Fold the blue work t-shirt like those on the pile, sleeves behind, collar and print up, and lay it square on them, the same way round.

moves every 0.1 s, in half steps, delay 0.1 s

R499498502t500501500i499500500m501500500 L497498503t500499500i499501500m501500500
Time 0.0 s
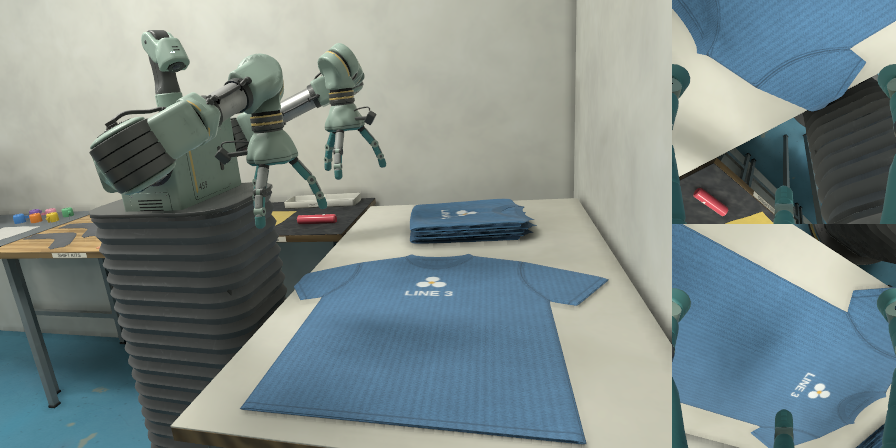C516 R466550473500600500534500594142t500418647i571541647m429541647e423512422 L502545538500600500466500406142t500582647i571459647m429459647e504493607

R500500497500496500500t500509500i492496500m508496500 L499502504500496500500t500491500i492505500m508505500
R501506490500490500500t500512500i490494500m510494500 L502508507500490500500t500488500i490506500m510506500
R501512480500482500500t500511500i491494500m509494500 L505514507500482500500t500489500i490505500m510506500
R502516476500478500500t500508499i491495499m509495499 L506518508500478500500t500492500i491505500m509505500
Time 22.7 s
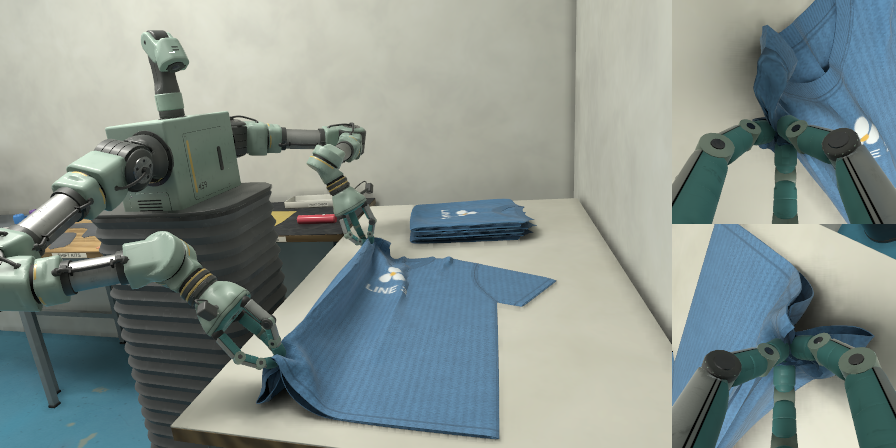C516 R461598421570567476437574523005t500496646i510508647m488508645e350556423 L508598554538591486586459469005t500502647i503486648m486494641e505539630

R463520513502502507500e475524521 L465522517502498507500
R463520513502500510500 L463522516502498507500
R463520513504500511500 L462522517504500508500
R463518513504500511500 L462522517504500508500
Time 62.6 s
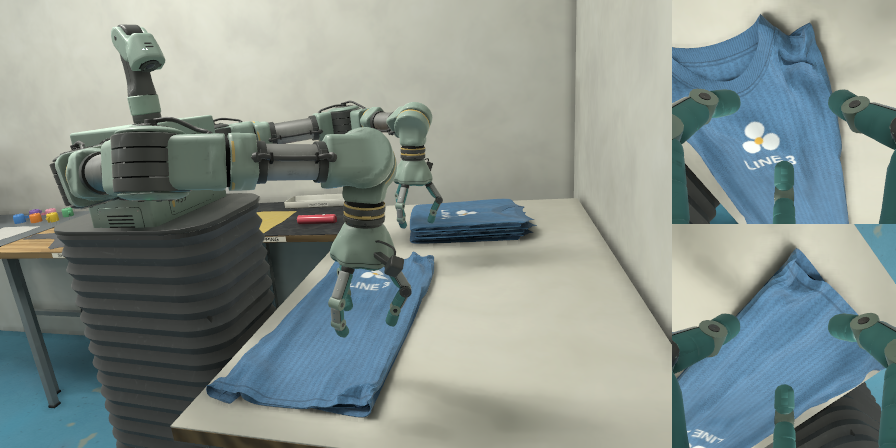C516 R498582415487599503401486511075t500454647i539523647m461523647e436514401 L537582540491600502599509490075t500546646i539477647m460477647e502521598

R502494520500492500500 L477494484501494498500e503510490
R508490538500486497500 L458490470501488498500
R510488553500480497500 L441488458501482498500
R510488553500478497500 L441488458500478497500
R510490556501476498500 L440490457500474497500
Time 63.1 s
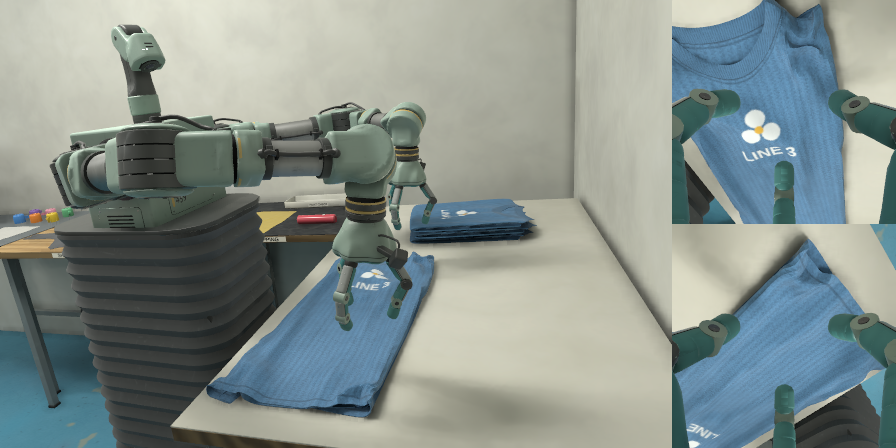C516 R500581420488599502401487504075t500454647i539523647m461523647e438513402 L532581536492600502600508496075t500546646i539477647m460477647e502523597

R510492556503474497500 L440492457500472500500
R510494556503470497500 L440494457500470500500
R512496554503468497500 L440496457501470498500
R512496554501466496500 L440496457501468498500
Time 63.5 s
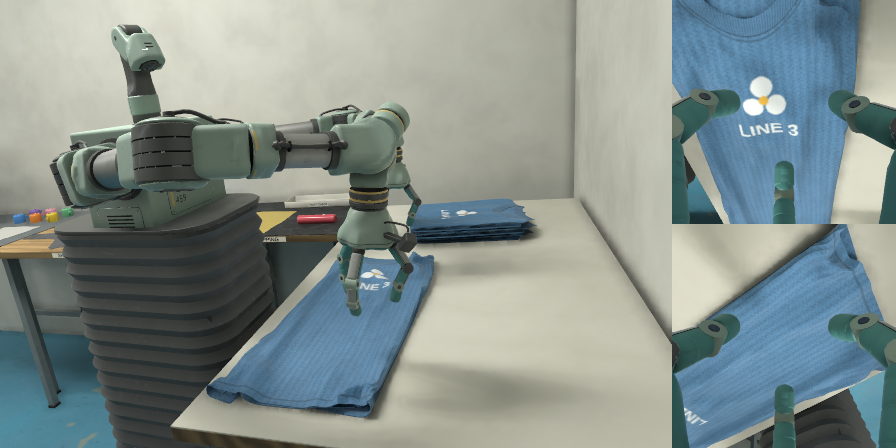C516 R502580430489599501401489488075t500454647i539523647m461523647e442512406 L522580528493600501599507512075t500546646i539477647m460477647e503525595

R512498554501466496500 L440498457501466498500
R512498554501466496500 L441498458501464498500
R512500554503464497500 L441500458500464497500
R512502554503464497500 L440502457500464497500
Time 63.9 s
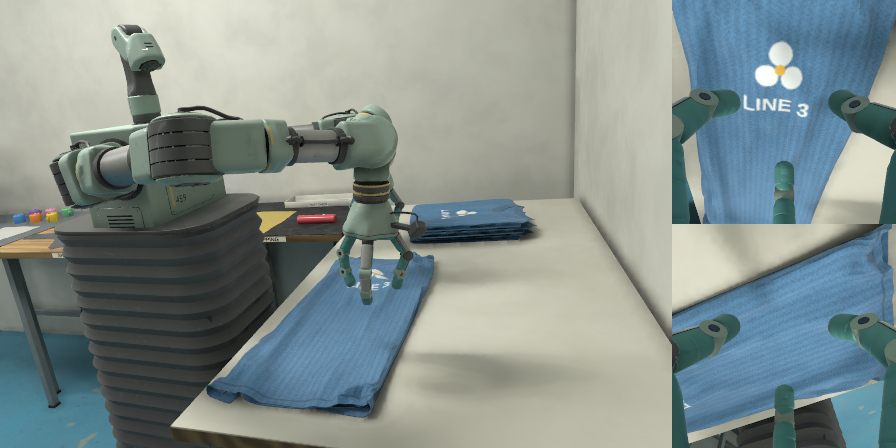C516 R505580439491600500406491468075t500454647i539523647m461523647e446512411 L511580521494600500595505532075t500546646i539477647m460477647e504527590

R510504556503462497500 L441504455500462497500
R510506553501462496500 L440504457501462498500
R510508553501462496500 L441506458501462498500
R510510553502464494500 L441508458501462498500
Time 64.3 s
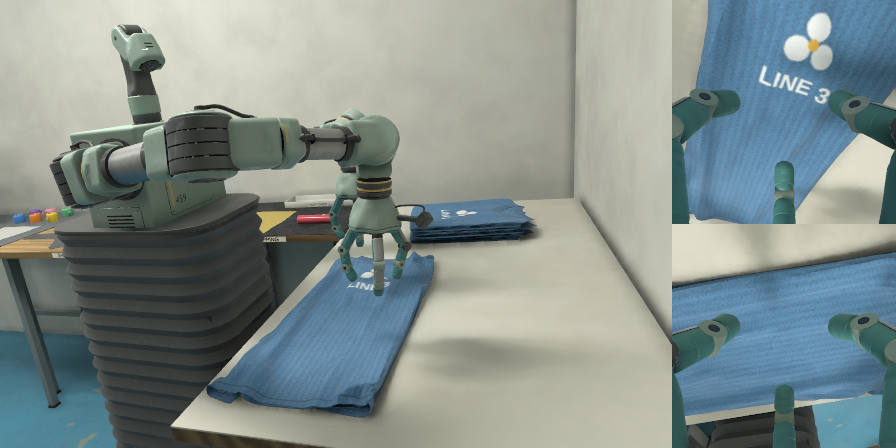C516 R507581449492600499416493447075t500454647i539523647m461523647e450512416 L501581513496600500585504553075t500546646i539477647m460477647e505531583

R510510553504464495500 L441510458501462498500
R510512553503464497500 L441512458501464498500
R510514550501464496500 L441514458501466498500
R510520550501466496500 L441518458500466497500
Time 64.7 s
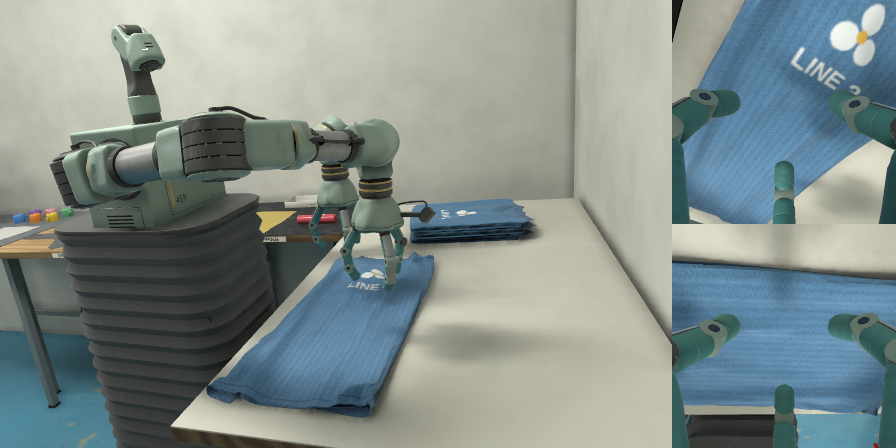C516 R510584458495600499430496429075t500454647i539523647m461523647e454513421 L491583506497600500570502571075t500546646i539477647m460477647e505536573

R510522547501468496500 L444520458500466497500
R510526547503470497500 L445524459500468497500e490528444
R508530543503472497500e520532530 L447528461501470498500e488528446
R506534539503474497500 L449534465501474498500
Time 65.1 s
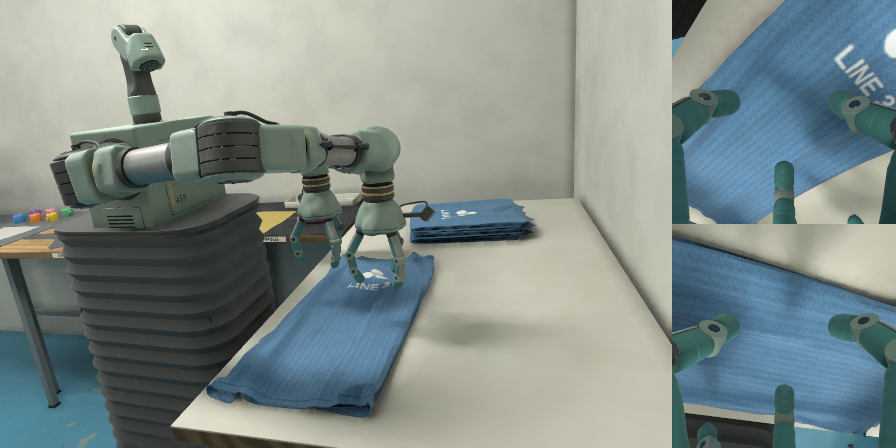C516 R512588467498600499446498416075t500454647i539523647m461523647e457515426 L481586498499600500554501584075t500546646i539477647m460477647e504542563

R506540534501476496500 L452540467500476500500
R504544527500478497500 L462548473500478500500
R503548518500480497500 L471556481500480500500
R501552511 L482560490
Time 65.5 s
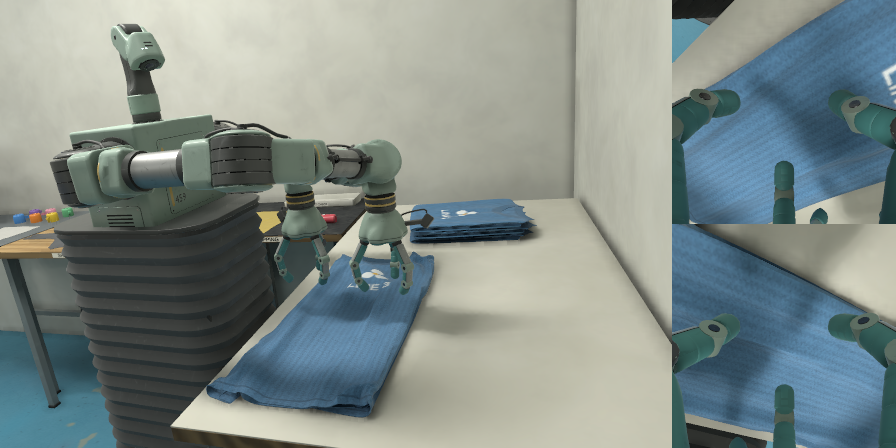C516 R514595473499600500459500409075t500454647i539523647m461523647e460521430 L473594492499600500541500591075t500546646i539477647m460477647e501548555

R499554504501494498500 L491558495
R497552500 L497552500
R497544500 L499546502
R497536500 L499538502
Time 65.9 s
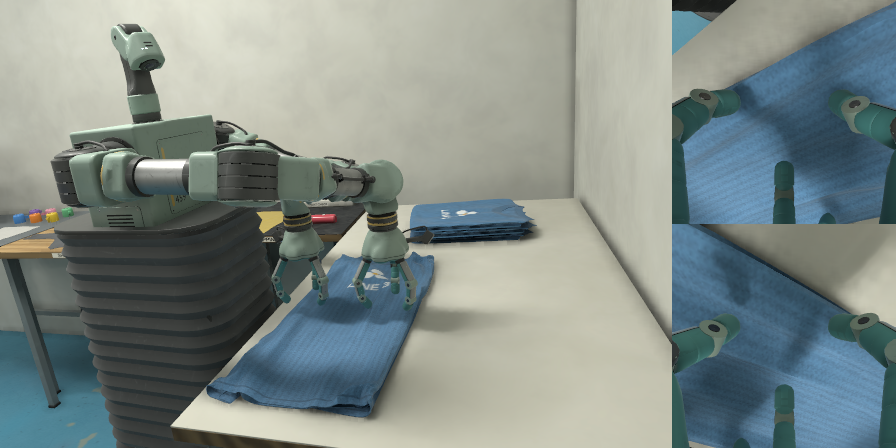C516 R514605474500600500465500406075t500454647i539523647m461523647e461527432 L471604491499600500536500593075t500546646i539477647m460477647e498556554

R497530500 L499530502
R497522500 L499522502
R499516502 L499516502
R499510502 L497512500
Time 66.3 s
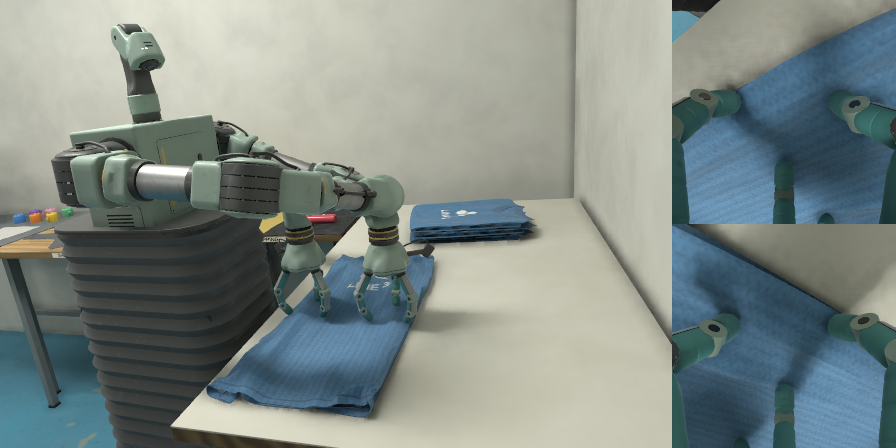C516 R514611474500600500465500407075t500454647i539523647m461523647e461531432 L471611491499600500536500593075t500546646i539477647m460477647e497560555

R499508502 L497508500
Ri500499500m500499500
Lt500499500
L499504502500500500500
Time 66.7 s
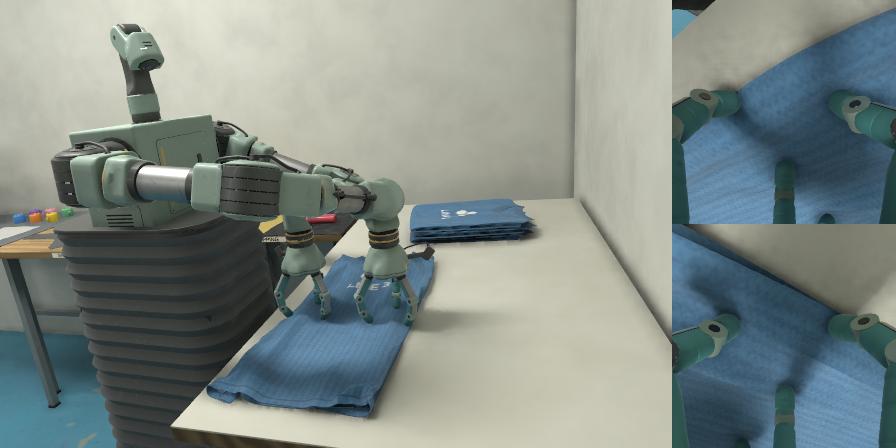C516 R514612474500600500465500407075t500455647i539524647m461524646e461532433 L471612491500600500536500593075t500546646i539477647m460478646e496561555

hold
Rt500499500 Lt500499501m501499501
Rm500498501
hold
Ri501498500
Lt500499500
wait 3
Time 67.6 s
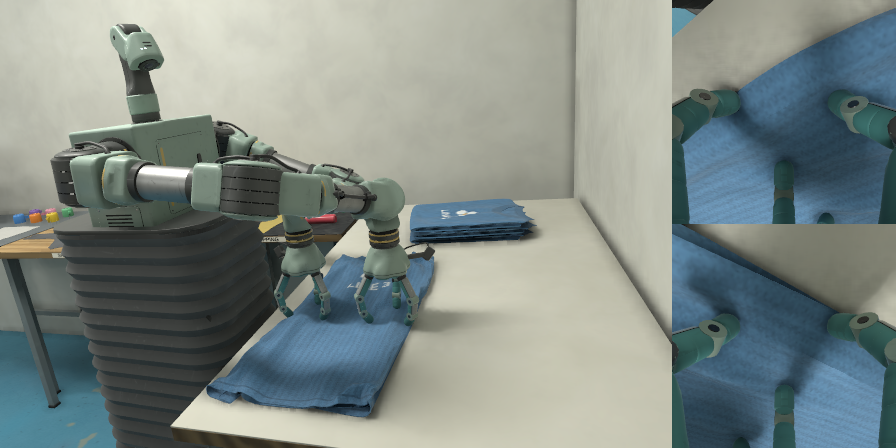C516 R514612474500600500464500407075t500454646i539522646m461523646e461532433 L471612491501600500535500594075t500545647i539477647m461477647e496561555

Rt500500501i500499501 Lt500498500i499500500m501500500
Rt500505500i496498500m504497500 Lt500494500i496502500m504503500
hold
Rt500505500i495498500m504497500 Li496503500m504503500
Rt500505500i496498500m504497500 Lt500494500i496503500m504503500
Rt500505500i496498500 Li496503500m504502500
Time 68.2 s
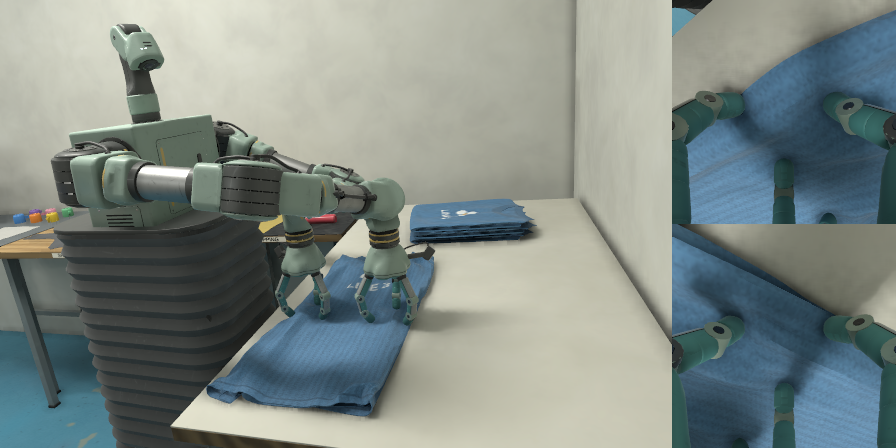C516 R514612475500600500465500406067t500459647i535521647m463521646e461532433 L471612491500600500535500593066t500541647i535480647m463479646e496561555

Rt500505500i496497500m504498500 Lt500494500i496502500m504502500
Rt500505500i496497500m504498500 Lt500494500i495502500m504502500
Rt500505500i496497500 L497504500t500494500i495502500m504502500
Rt500505500i496497500m504498500 Lt500494500i496503500m504502500
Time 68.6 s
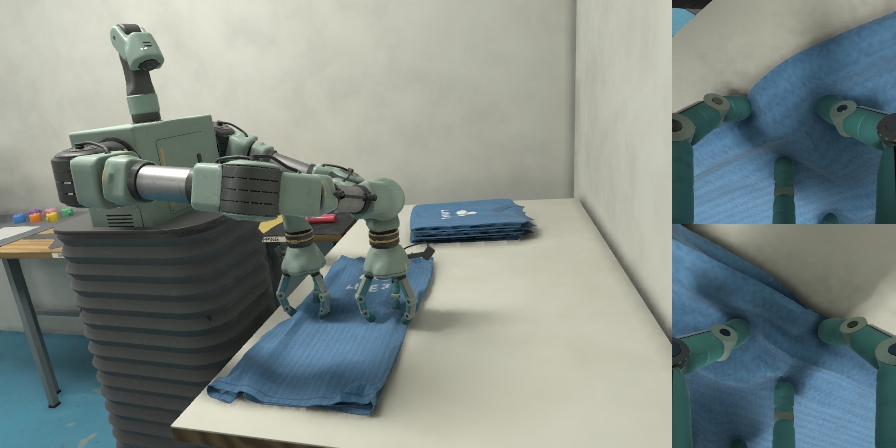C516 R514612475500600500465500406061t500463647i532519647m464520646e461532433 L471612491501600500535500593059t500536647i531482647m465480647e496561555

Rt500505500i496497500 Lt500494500i496503500m504502500
Rt500505500i496498500 Lt500494500i496503500m504502500
Rt500505500i496498500m500500501 Lt500494500i495503500m501500500
Rt500505500i496498500 Lt500494500i495503500
